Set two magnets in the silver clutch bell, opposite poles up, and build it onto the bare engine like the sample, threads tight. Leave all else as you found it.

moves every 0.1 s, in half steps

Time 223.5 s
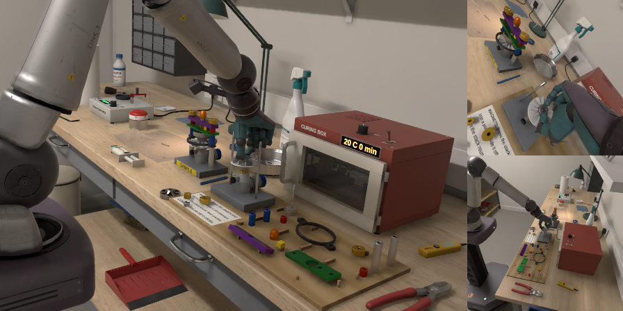C518 R515595513503600500540499592008t517530607i518562609m507545563r490543556l478542551e458491433

Rm500499503r500499503l501499502
Rm500499503r500499503l501499502
Rt500501499m500500503l501500502
hold
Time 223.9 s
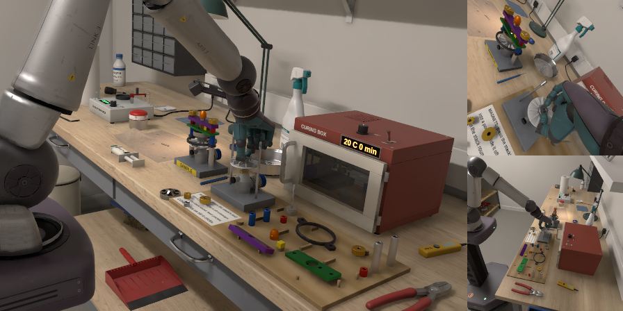C518 R515595513503600500540499592008t517529607i518561608m507544567r490542559l479540554e458491433

hold
R499510499
R499520499
R500526497
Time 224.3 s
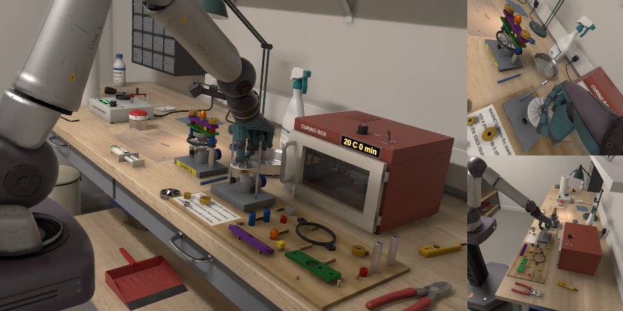C518 R515597513503600500540499592008t517529607i518561608m507544568r490542560l479541554e459492434

R500522497i500498499
R500514497t500501500i500499500
Rt500499500i500501500
Rt500496501i500503500
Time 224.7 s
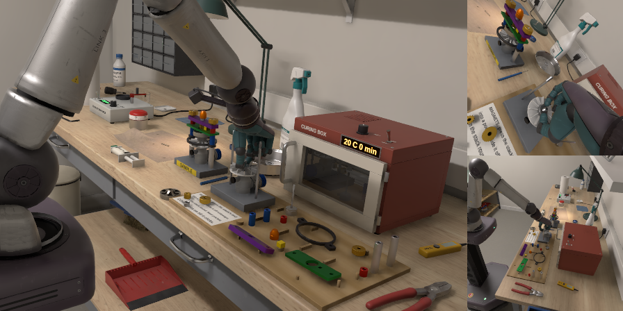C518 R515600513503600500540499592008t517530607i518561608m507544568r490542560l479541554e461493434

Rt499494501i499506500
Rt500497500i499507500m500500503r500500502l500500502
Rt500499499i499504499m500499505r500499504
Rr500499504
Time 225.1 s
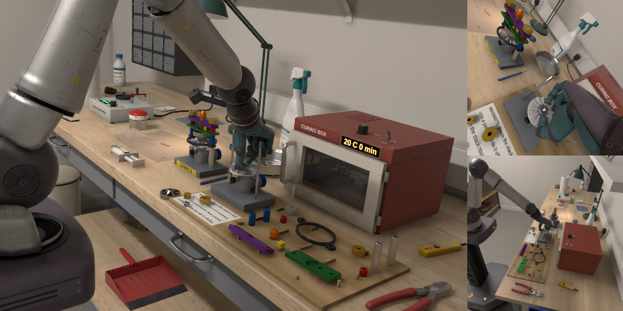C518 R515600513503600500540499592016t517525607i517568608m507544571r490541562l478541556e461493434

R500496497m500500503r500499503l500500502
R500478497r500500502
R500456497r500500502
R501420496m500500501l500499501
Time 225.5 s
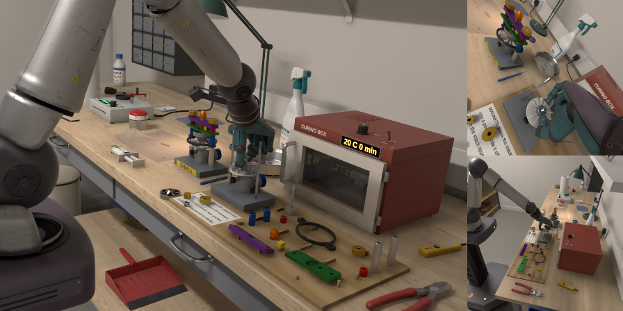C518 R515597513503600500540499592016t517525606i517568607m507544573r490541565l478541558e460492434

R507394487
R531388458500496500500
R558402423499490501500l501500501
R584434390499486501500
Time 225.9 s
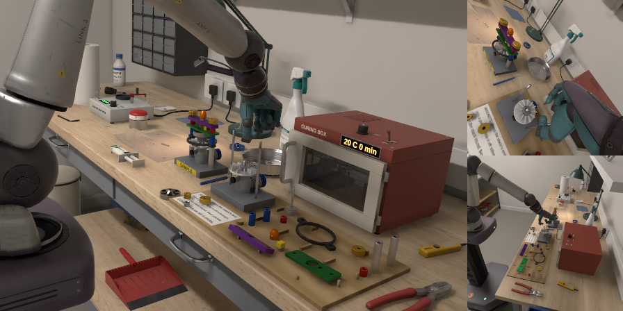C518 R517583510503600500539499592016t517525606i517568607m507543574r490540566l478540559e453488428

R598464372500482503500l501499501
R606484364500482503500
R607494359500482503500
R609496358501482501500
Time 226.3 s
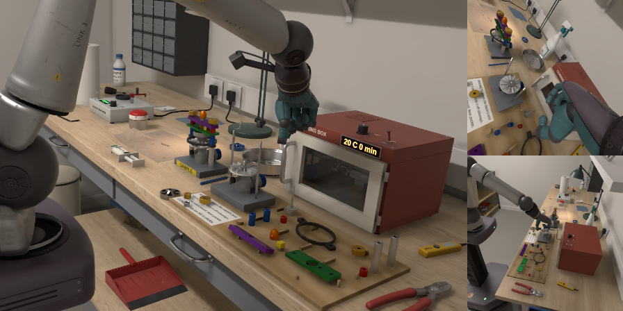C518 R535577488502600500529500596016t517525606i517568607m507543574r490540566l479539560e459490422

R609498358501482501500
R609498358501482501500
R609500358499482501500
R609500358499482501500e589554466
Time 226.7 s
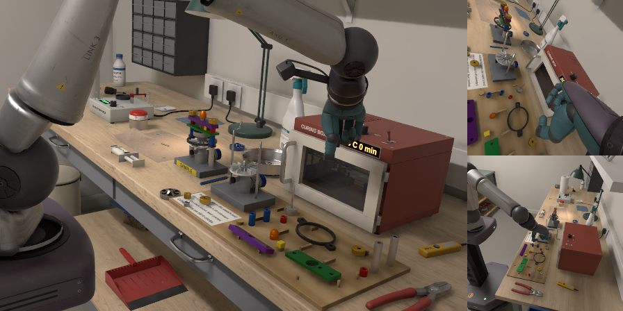C518 R553577466501600500519499598016t517525606i517568607m507543574r490540566l479539560e471495415

R606502361499482501500e594562464
R598510372499482501500
R584520387499482501500
R565538413
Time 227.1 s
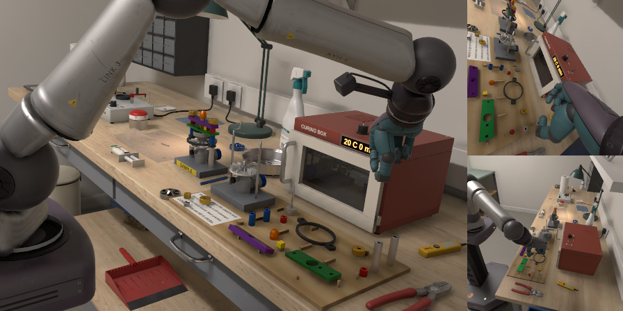C518 R569578446500600500509500600016t517525606i517568607m507543574r490540566l479539560e485505410

R545554438
R526568464
R511576483500498500500
R503570494
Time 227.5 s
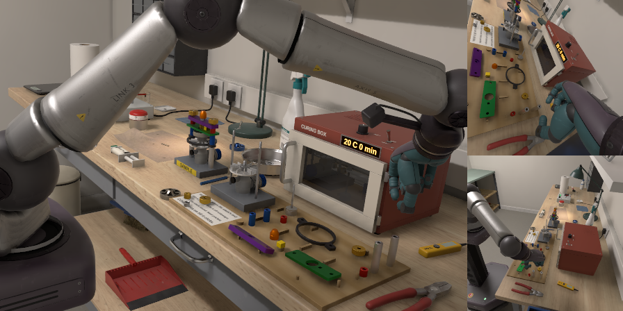C518 R575588438500600500506500600016t517525606i517568607m507543574r490540566l479539560e493512406

R499558499
R497536500
hold
hold
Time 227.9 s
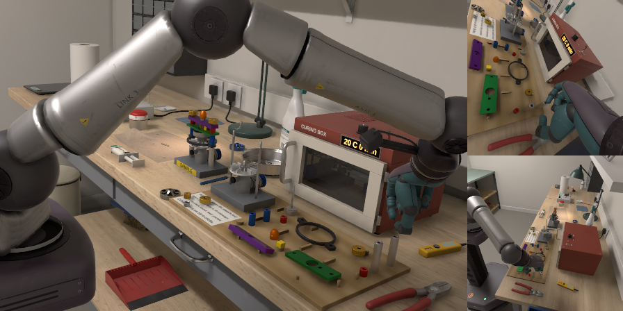C518 R576595438500600500506500600016t517525606i517568607m507543574r490540566l479539560e495515406

hold
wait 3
R496498502
hold
hold
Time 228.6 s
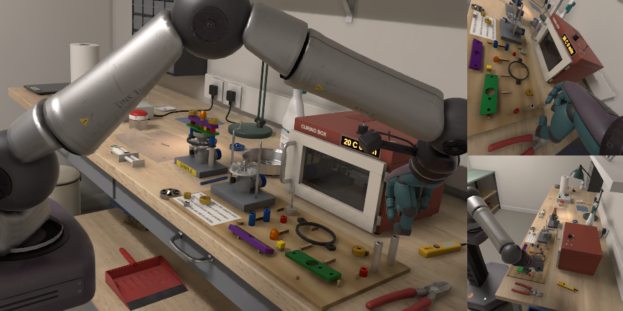C518 R575596438500600500506500600016t517525606i517568607m507543574r490540566l479539560e495514406

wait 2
R497498500t500500501i500501502m500500501
Rt501494509i500509511m499501512
Rt502481517i501523517m498512533
Rt501470515i504531513m499541546
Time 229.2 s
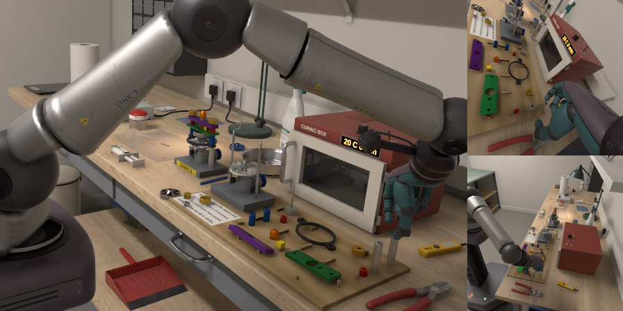C518 R575596438500600500506500600041t518512621i517587624m505549600r490540566l479539560e495514406

Rt499472507i506522505m501555535
Rt497483500i506510500m502548515
Rt497492498i503504499m501526502
Ri501503499
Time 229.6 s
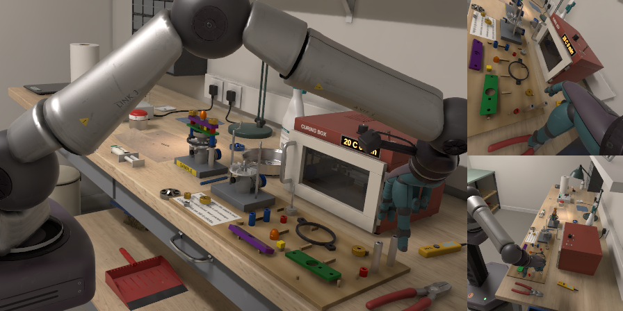C518 R575596438500600500506500600096t516489623i523604625m506605626r490540566l479539560e495514406

hold
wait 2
Rt500517502i500488501m500488500
hold
Rt500514501i500488500m500489500
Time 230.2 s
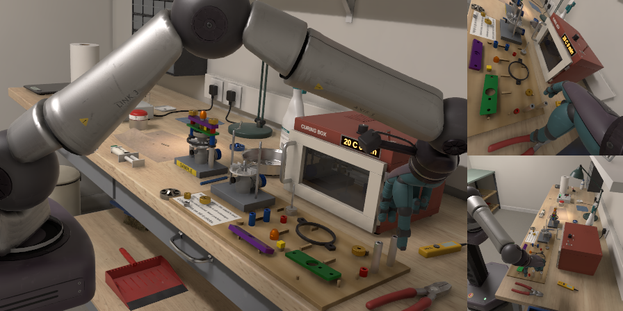C518 R575596438500600500506500600080t515501625i523595626m506597626r490540566l479539560e495514406

Rt500510500i500489500m500489500
Rt500510500i500488500m500489500
Rt500512500i500489500m500488500
Rt500510500i500489500m500488500
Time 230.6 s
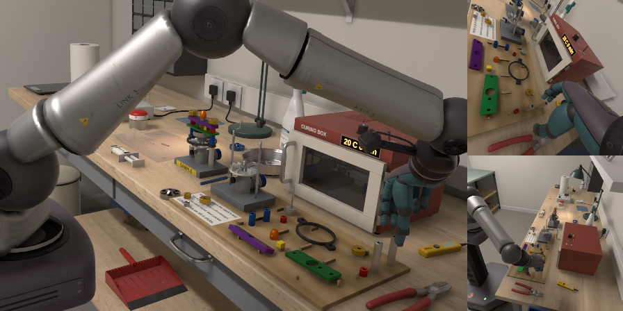C518 R575596438500600500506500600054t515514625i523581626m506583626r490540566l479539560e495514406

Rt500509500i500488500m500488500
Rt500509500i500488500m500487500
Rt500504500i500494500m500494500
Rt500505500i500497500m500495500
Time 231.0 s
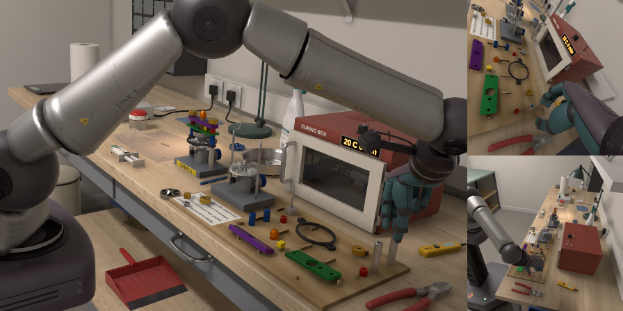C518 R575596438500600500506500600030t515524625i523568626m506569626r490540566l479539560e495514406

Rt500504499i500497499m500497499r500500499
R490504505t500502499i500499499m500499499r500499500
R479514511t500501500
R472526515i500501500
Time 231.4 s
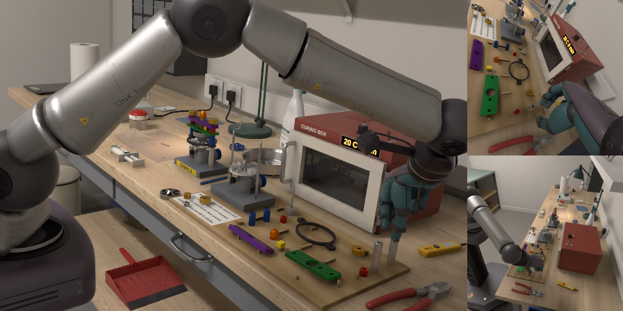C518 R574597438500600500506500600024t515527624i523566625m506567625r490540566l479539560e494514406

R471534514
R479536511i500500501r500501500
R486534506
R493528502m500499500
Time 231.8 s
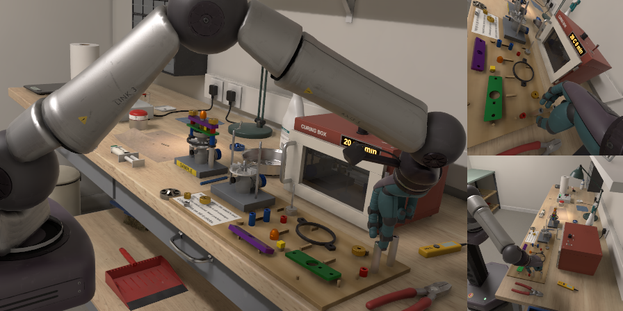C518 R571602440500600500506500600025t515527625i523566626m506567625r490540566l479539560e494513406

hold
Rt500506500i500494500m500496501
hold
Rt500506500i500494500m500495500
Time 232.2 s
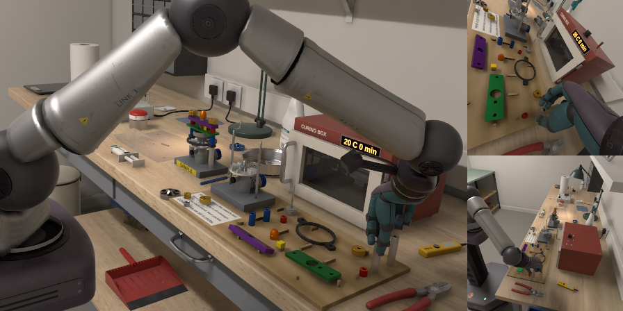C518 R571604440500600500506500600016t515531625i523562626m506564626r490540566l479539560e494514406

Rt500506500i500494500m500494500
Rt500506500i500494500m500494500
Rt500506500i500493500m500495500
Rt500503499i500496499m500498499
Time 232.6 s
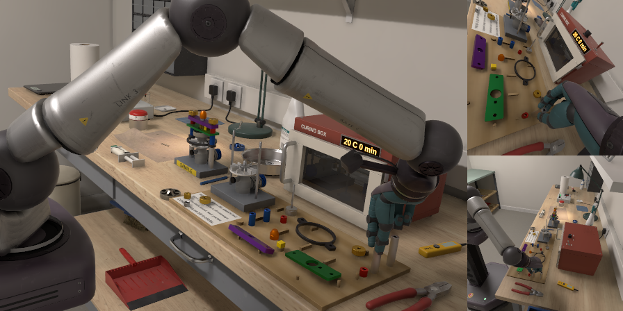C518 R571604440500600500506500600006t515536626i524556626m506559626r490540566l479539560e494514406

Rt500507497m500497498r500500499l500500499
Rt501512496i499496498m500495497r500500497l500500498
Rt501514495i499495498m500493497l501500497
R497490500r500500497
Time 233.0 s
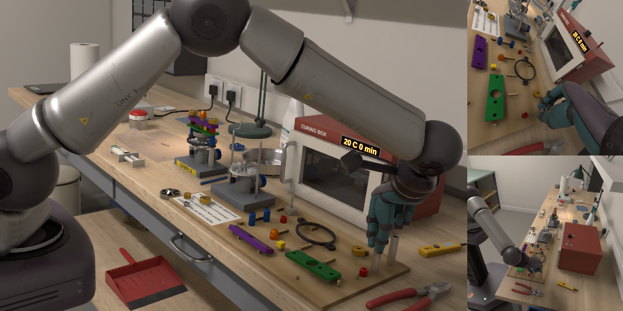C518 R571604440500600500506500600004t516537625i524555626m506559626r490540564l479539558e494514406

R497474500t501512496i498495498r500500497l501501497
R497450500r500500497
R499428499r500500497l500500498
R499400499r500500497l500500498
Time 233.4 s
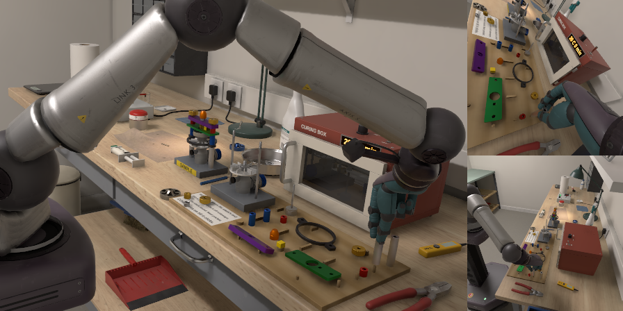C518 R571600440500600500506500600004t516538624i524555626m506559626r490540561l479540555e492512406

R497370500t500509497i499496498l500500498
R488348513500504500500t500508497m500494497r500501498l500501498
R471340533500508500500
R447362565500516500500i500497499r500501499l500501499e421434538
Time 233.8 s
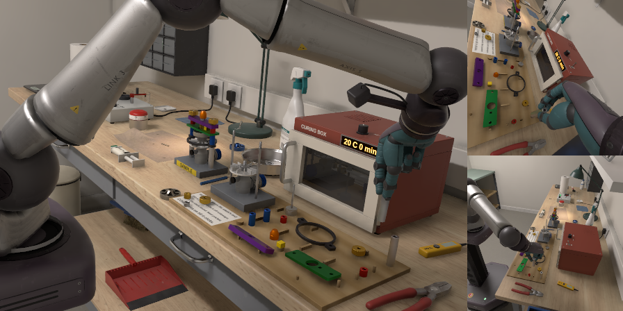C518 R570577442500600500508500600005t515537624i523554625m506558625r490541558l479540552e486505408

R420402600500526500500m500495498r499501499l500501499
R398444626500536500500
R387470641500540500500
R381484644500542500500r500501499
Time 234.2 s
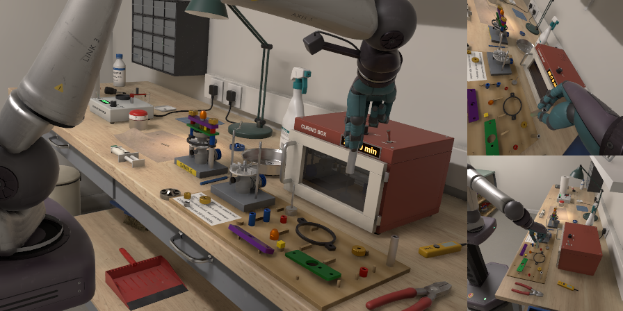C518 R556564460500600500524500597005t516537624i524555625m507559626r490542557l478541551e469493415

R381488644500540500500t500510497m499494497
R381490644501540499500i499496499r500501499
R383490645501540499500t501511497m500493497
R382492647503542500500t501512496i498495498l500501500
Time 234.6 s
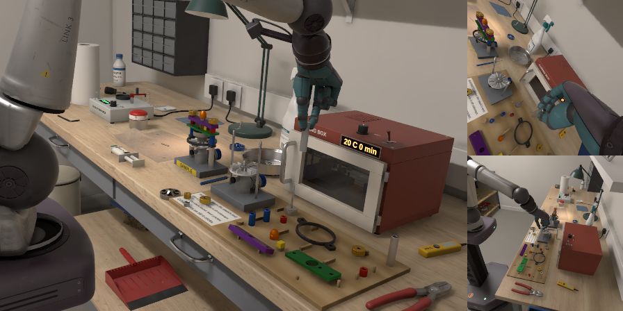C518 R537563483500600499545501589004t516537624i524555625m506558625r490543556l478541551e452487420

R382490647503542500500
R384490644503540500500
R388490639501540499500
R401492623501536499500
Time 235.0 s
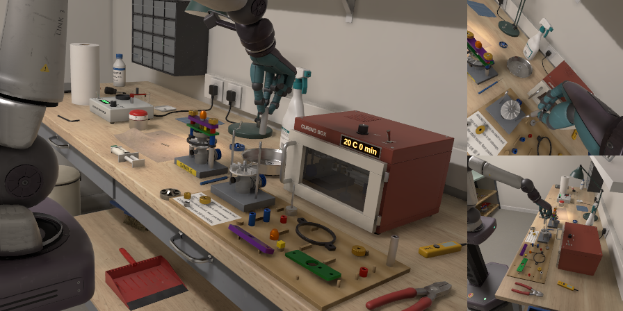C518 R519562506500600499564501577004t516538624i524555625m507559626r490543556l478542551e443486424

R417492603501532499500
R437498576503524500500
R458506551t500510497i499496499
R474508531t500508497i499497499m499494497
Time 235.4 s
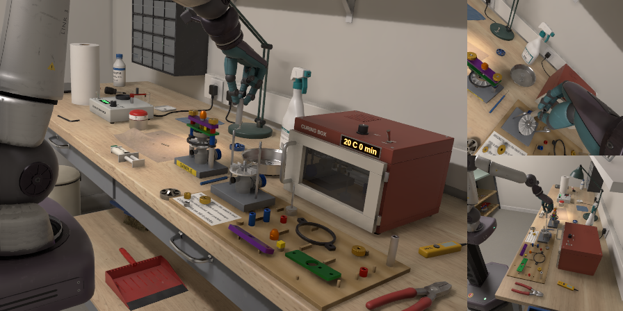C518 R509562520500600500574500568004t516538624i524555625m507559626r490543556l478542551e441486429

Rt500508498
hold
R496500499m500495498
hold
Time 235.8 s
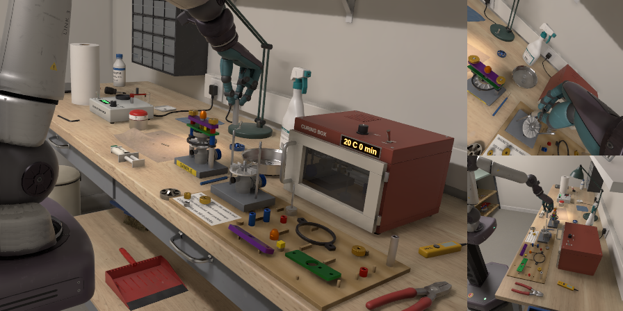C518 R506563523500600500575500566005t516537625i523555625m506558625r490543556l478542551e441486431

hold
Rt500510497m500494498
hold
hold
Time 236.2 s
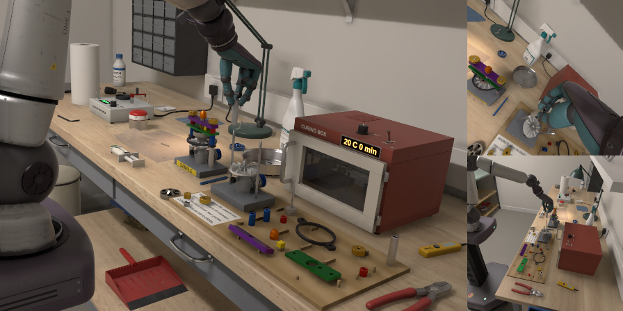C518 R506563523500600500575500566004t516537625i524555625m506559626r490543556l478542551e441486431

Ri499496499
Rm500493497
hold
Rt499510496i499495498
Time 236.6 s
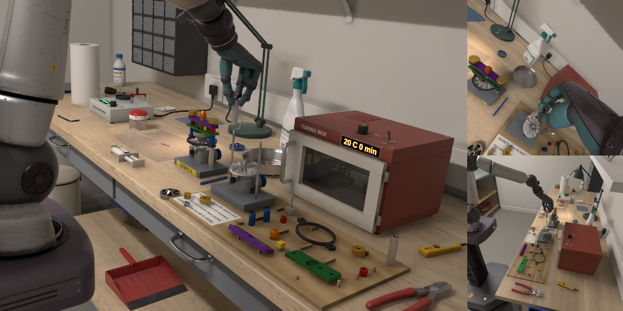C518 R506563523500600500575500566004t516537625i524555626m506559626r490543556l478542551e441486431

hold
Rt500511496
hold
hold
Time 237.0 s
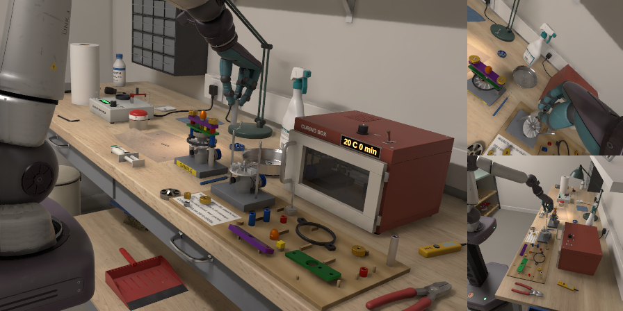C518 R506563523500600500575500566004t515537624i524554625m506559626r490543556l478542551e441486431

R501498493
hold
R501498493500502500500
hold
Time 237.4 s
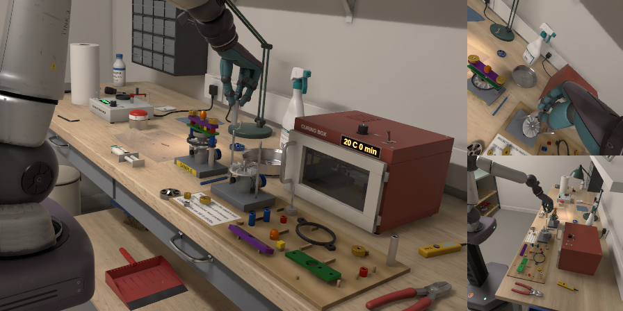C518 R506563522500600500575500566004t515537624i524554625m506559626r490543556l478542551e441486430

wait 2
R500498497
hold
R497506497500500494500
R493512499500500492500
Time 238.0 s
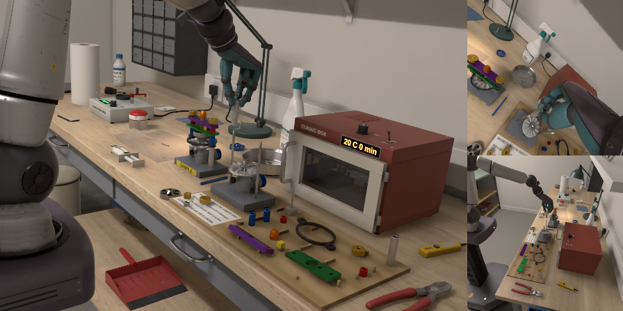C518 R506564522501600500575499566004t515537624i524554625m506559626r490543556l478542551e441486431

R493516499500500492500
R494514500
hold
R500504497501500499500
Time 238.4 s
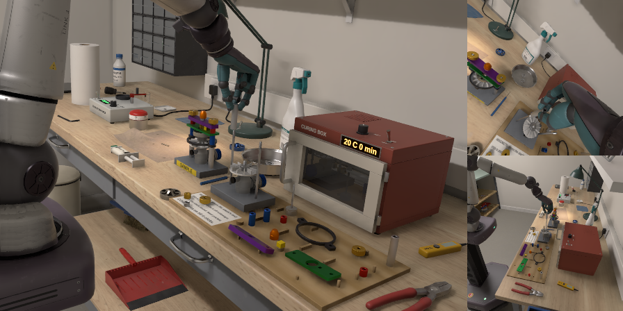C518 R506566523504600500575497566004t515537624i524554625m506559626r490543556l478542551e440486431

Ri499497499m500492496
hold
R498498496
hold
hold
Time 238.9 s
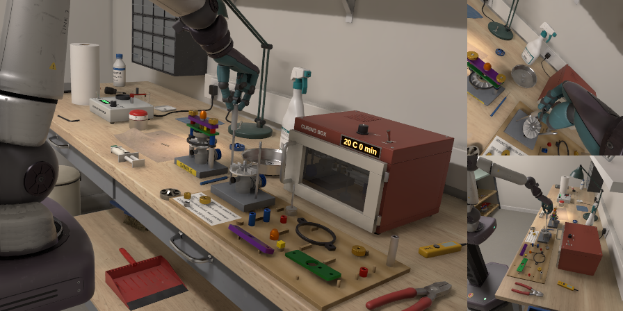C518 R506566523504600500575497566004t515537624i523555625m507558625r490543556l478542551e440486431

R500502497
R500506497
R500510497
R498510496
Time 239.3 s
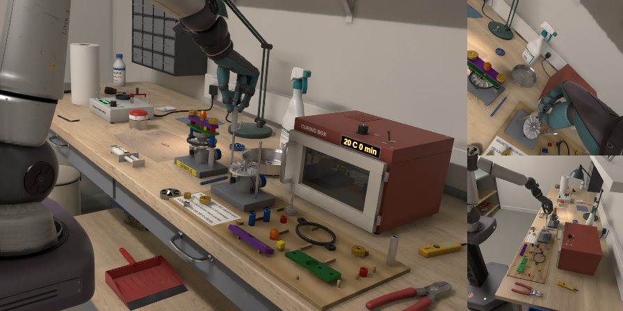C518 R506567523504600500575497566004t515537624i523555625m507558625r490543556l478542551e440486431

R498508496
hold
hold
hold
hold
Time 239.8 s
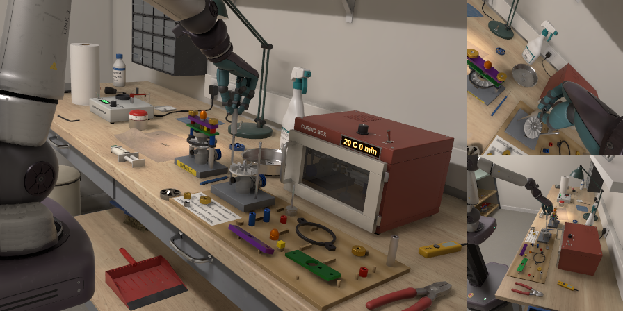C518 R506568523504600500575497566004t515537624i523555625m507558625r490543556l478542551e440486432

R500516497
R500536497
R500556497
R498566496
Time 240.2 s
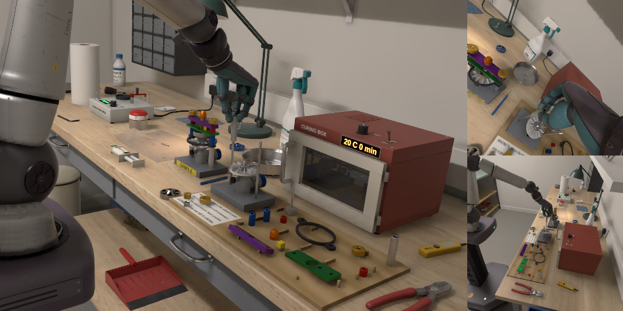C518 R506574523504600500575497566004t515537624i523555625m507558625r490543556l478542551e441487433

R498570496
R498572496
R498574496
R497574497
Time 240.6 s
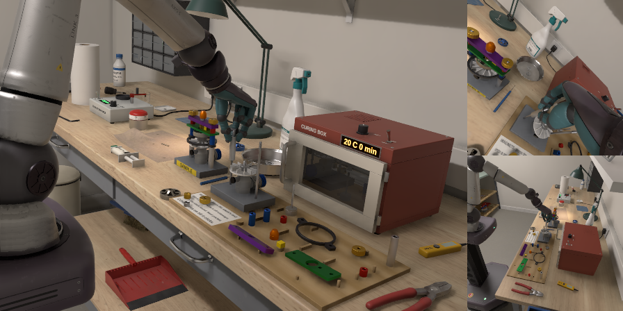C518 R506586523504600500575497566004t515537624i523555625m507559625r490543556l478542551e443488438

R497574497
R497570497
R497560497
R497546497t501508497i500497499m499494497
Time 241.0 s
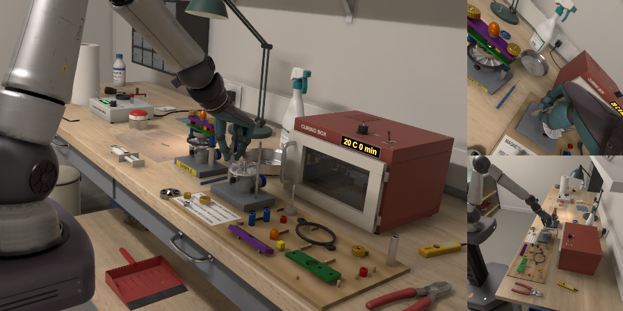C518 R506597523504600500575497566004t515538624i523555625m507559625r490543556l478542551e444491445

Rt500503499i500499499m500498499
Rt500499500i500501500m500501500
R500504497t500496500i499503500m501503500
Rt500494500i500505500m500504500
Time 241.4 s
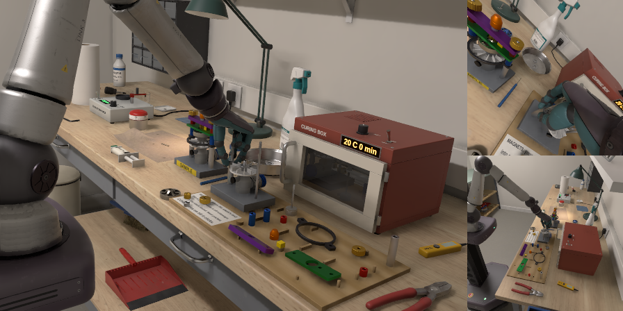C518 R506599523504600500575497566010t515535624i523557625m507563626r490543556l478542551e444492447

Rt500491500i500512500m500508499r500499502l501498503
Ri500510500r500498506l500499503
Ri500505500m500502500r500498506l500499504
R500494497m500498500r500500502l500499502
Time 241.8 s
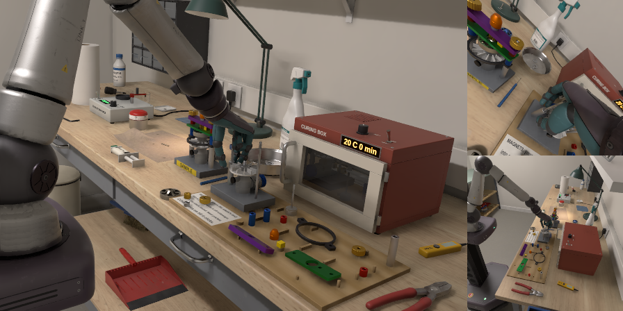C518 R506599523504600500575497566025t515528624i524567625m506568625r490540562l478541555e444492447

R500478497r500500502l500500502
R500454497r500500502l501498503
R500418497
R504388493r500500502l501499503
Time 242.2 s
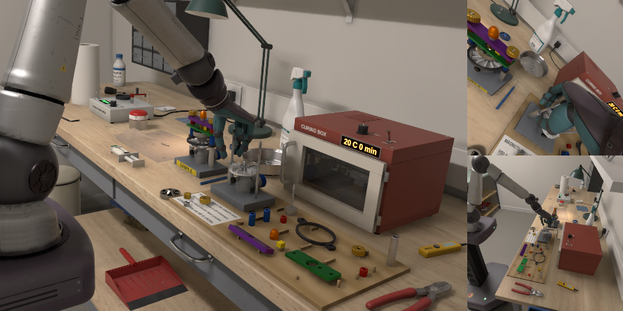C518 R506592523504600500575496566024t515527624i524567625m506567625r490541564l479538558e444490443

R523370472r500500502
R546370448
R575402414499502501500
R598440389
